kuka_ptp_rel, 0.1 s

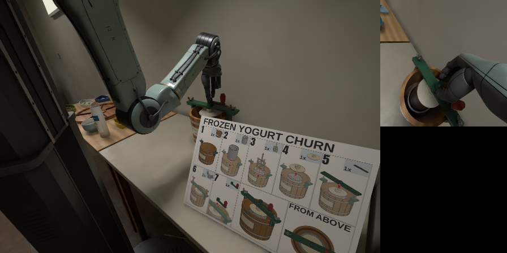R joints -30 2 118 18 -87 -24, 439 307 238, -1 3 -100, 51 86 2, 34, tips 19 29 149, 30 83 150, 8 83 150, -13 49 79. Torso joints 816. Base. Camera 154 -448 505, 20 86 -46, 96 -28 -10

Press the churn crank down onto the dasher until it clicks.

PTP_REL {A1 1.63, A2 -2.26, A3 1.50, A4 2.02, A5 2.99, A6 -1.99}
GRIP(34.5)
